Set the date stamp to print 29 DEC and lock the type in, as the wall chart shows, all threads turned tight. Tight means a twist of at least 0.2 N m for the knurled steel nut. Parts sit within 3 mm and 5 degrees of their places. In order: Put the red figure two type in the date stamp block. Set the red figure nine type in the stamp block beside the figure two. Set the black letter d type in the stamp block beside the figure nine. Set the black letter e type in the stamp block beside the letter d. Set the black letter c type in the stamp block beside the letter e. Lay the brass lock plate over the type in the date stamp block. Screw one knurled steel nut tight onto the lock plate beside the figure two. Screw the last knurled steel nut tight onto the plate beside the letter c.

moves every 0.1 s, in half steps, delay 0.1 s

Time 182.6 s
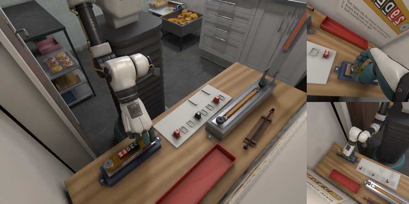C547 R483618322499600500550500413030t514524624i524569625m506569625r490541560l479540555e439604407

R503498504502386498500l500500503
R500498502502384500500
R500498502502384500500r500500502l500500502
R502498500502382500500
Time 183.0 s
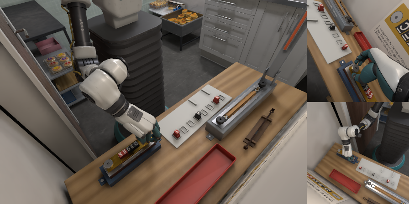C547 R484618322499600499597501475031t514524624i524570625m507570625r490539564l479539558e424599393

R502498502502388500500r500501501l500500501
R500496502502426498500r500501501
hold
R499496504502494500500
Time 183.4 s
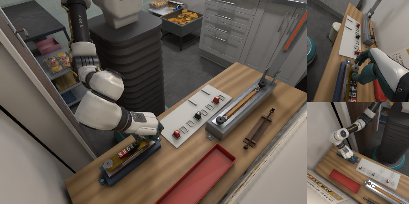C547 R484619322500600500593500537031t514524624i524570625m507570625r490540566l478539559e430589380

hold
R500496502
hold
Rt501505500i500496500m500495500
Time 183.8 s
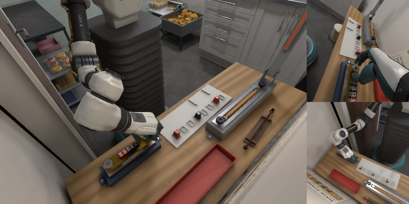C547 R484619322500600500593499538031t514524624i524570625m507570625r490540566l478539559e430588380

hold
hold
Rt500504500i500496500m500495500
Rt500499500i500501500m500495500
Rt500499500i499500500m499500500
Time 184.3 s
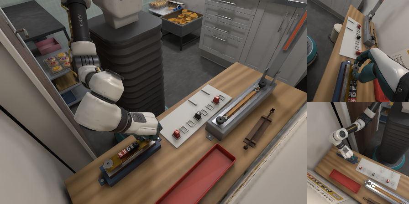C547 R484619322500600500593499538022t515528624i524566625m507565625r490540566l478539559e430588379

Rt500505499i499498500m499499499r500500499
Rt501511497i499495499m500497498r500500497l501500497
R498498502498526500500t500507498i500497499m500498499
R498498502498570502500t501506499i500496499m500497499r500500497
R499498504500604502500t501507499i499495499m500496499r500500497l501500498
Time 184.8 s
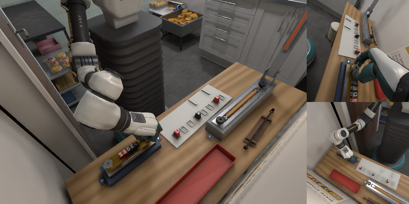C547 R484619322500600500597500526020t515530624i524566625m506564625r490540563l479539557e429589380

R499498504500616500500t501508498m500495498l501500498
R501498504500618498500t501510497i499494498m500494498r500500497l500500498
R500498502498618500500t502511497i499493498r500500497l500500498
R500498502498614500500t502512497l500500498
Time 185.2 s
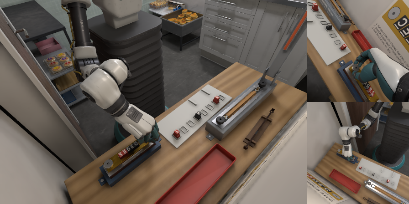C547 R484619322500600501586500449020t515530624i524566625m506564625r491540560l479539555e424599394

R500498502498612502500r499501497l500501498
R500498502500612502500l500501498
R502498502500616502500
R502498502500618502500
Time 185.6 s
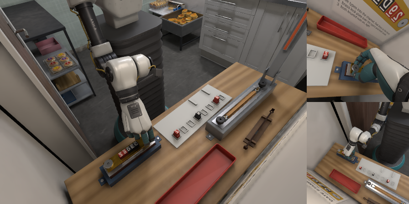C547 R484619323501600501525501403019t515530624i524565625m506563625r490541557l479540552e440605408

R502498502498618502500t501513496r500502499l500501499
R502498502499620504500
R502498502501620504500
R502496502500606502500
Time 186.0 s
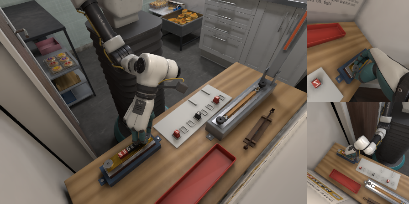C547 R484619323501600500446501416019t514529624i524565625m506563625r490542556l478541551e458599410

R500496502498566502500
hold
Rt504514496i499496499
hold
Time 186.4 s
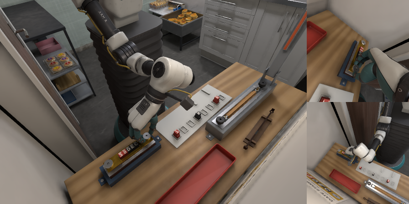C547 R484619323500600500418500443019t513529624i524564625m506563625r490542556l478541551e465593404

Rt504513497m500496499
R500496500t501506499i500498500m500498500
R500494500502498500500t499499500i500501500m500501500
R500494500502466500500t499497500i500502500m500503500
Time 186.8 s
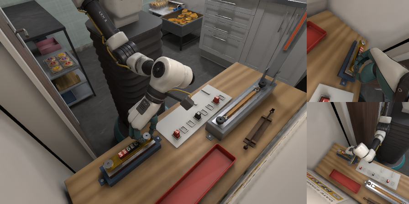C547 R484619323500600500418500443020t514528624i524564625m506563625r490542556l478541551e465593404

R500494502500422500500t500496500i500504500m500505500
R499494504500392500500i500503500
R499494504498382500500
R498496502498382498500m500502500r500499502l500499501
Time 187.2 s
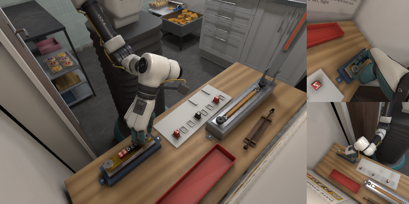C547 R484618323500600501460501408028t514524624i524568625m506567625r490542556l478541551e459599409

R500498500500382500500i500501500r500499504l500499503
R500496500500384500500t501500500m500502500
R502496500500388498500i500501500r500499506l501499505
R500496502500388498500
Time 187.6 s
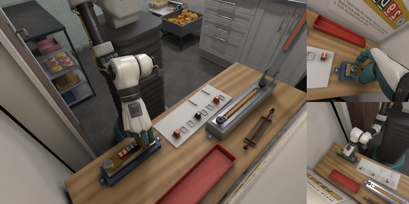C547 R484618322499600500540500408030t514524624i524569625m506569625r490541560l478540554e442604408

R500496502500390500500i500501500r500499505l500500503
R500498502502386500500r500500502l500500502
R502498502502384500500r500500502l500500502
R502498502502382498500
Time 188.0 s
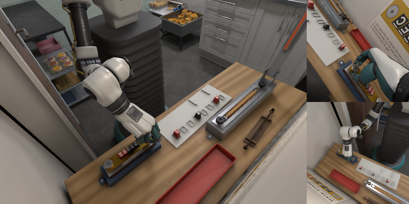C547 R484619322499600499593501464031t515524624i524570625m506570625r490540565l478540558e425600395

R502498502502382498500
R502498502502402498500
R502496502502444500500
hold
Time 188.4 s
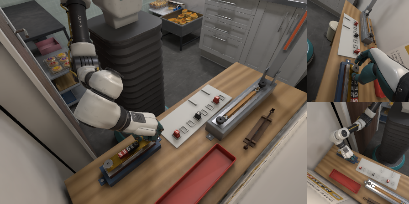C547 R484619322500600500594500535031t515524624i524570625m506570625r490540566l478540559e429590381

Rl501499501
hold
R498496502
hold
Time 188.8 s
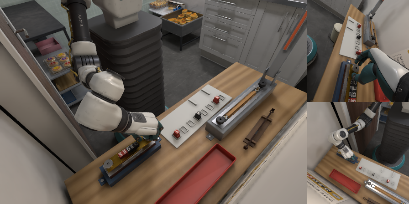C547 R484619322500600500593500538031t515524624i524570625m506570625r490540566l479539560e431588380

hold
R500496502
R498496502
hold
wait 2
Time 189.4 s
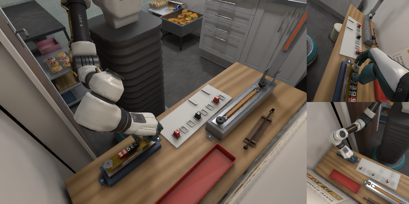C547 R484619322500600500593500538031t515524624i524570625m506570625r490540566l479539560e430588380

Rt500505500i500496500m500495500
hold
R503496504t500505500m500495500
Rt500504500i500501500m500499500
Rt500504500m500501500
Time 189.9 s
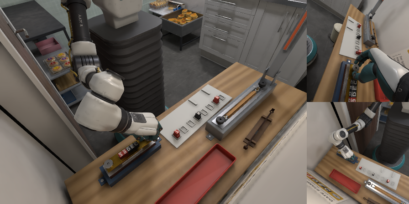C547 R484619322500600500593500538023t515528624i524567625m506566625r490540566l479539560e431588380

Rt500504499i500498500m500498499l500500499
Rt501507498i500495500m500496499r500500497l500500498
Rt501505498i500496499l501500497
R501496504500520500500t501506498r500500497
R498496502500564500500t501508498i499497499m500496499r500500497l501500497
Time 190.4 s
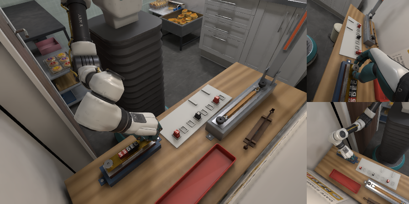C547 R484619322500600500593500537021t515530624i524566625m506565625r490540563l479539557e431588380

R499496504500602500500t501509498r500500497
R499496504498616500500t501510497i499496499l500500497
R501496504498616500500t501510497i499494498m500496498r500500497
R503496504500616500500t502511497m500495498l500500498
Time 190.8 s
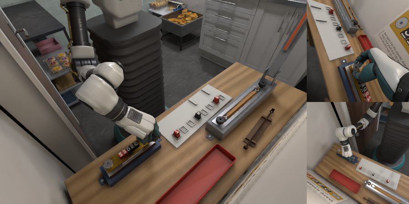C547 R483619322500600500595500469020t514531624i524567625m506564625r490540560l479539554e423596390

R503496504500614500500t502511497i499493499r500501497l500501498
R502496502498612500500t503513497i499493499m499494498
R502496502498610502500
R502496502500612502500
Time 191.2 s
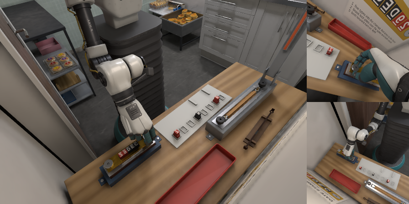C547 R483619323501600500545500411019t514530624i524566625m506563625r491541557l479540552e435604405

R502498502500616502500t502514496m500497499r499501499l500501499
R504498501500620502500
R504498501501618504500
R504496499501620504500
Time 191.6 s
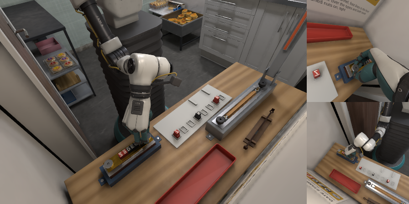C547 R484619323501600500466501406019t514530624i524565625m506562625r490542557l478541551e453602411

R502496500500610502500r500502499l500501500
R502496500500568502500
R500496500500528502500t505514496
hold
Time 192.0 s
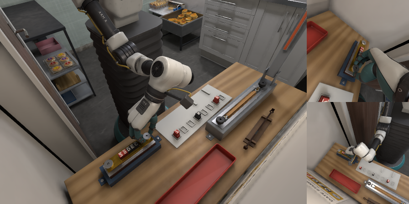C547 R484619323500600499418500442019t512530624i524564625m506562625r490543556l478542551e464593404

hold
Rt505514496i499496498
R500494500t502507498i499498499m500499499
R500494500502490502500t499500500i500501500m500501500
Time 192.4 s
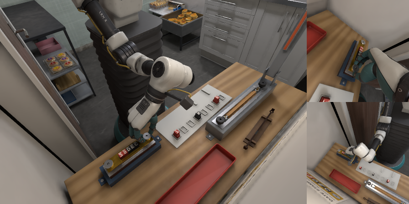C547 R484619323500600499418500443019t513529624i524565625m506562625r490543556l478542551e465593404

R500494498502452500500t500498500i500502500m500503500
R500494500502412500500t500496500i500504500m500505500
R499494504500386500500
R499494504498380500500m500503500
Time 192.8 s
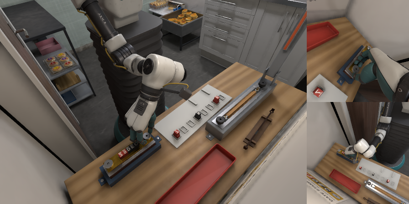C547 R484618322500600501446501416026t513525625i524567625m506566624r490543556l478542551e461597407

R498496502498380500500t500498500
R500496500500380500500t501499500m500502501r500500503l500500503
R502498500500384500500r500498506l500499504
R502496502500390500500i500501501r500496505l501498506
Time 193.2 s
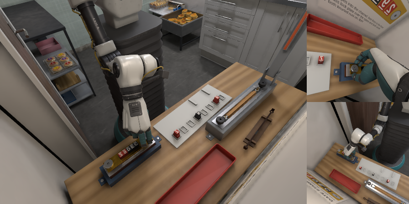C547 R483618322500600500527500404030t514524624i523569625m506568625r490543557l478542552e445604410

R503498504500390500500t501500500r500498505l501499503
R502496502502386500500r500501503
R500498502502384498500m501501500r500501503l500500502
R500498502502382498500r500500502
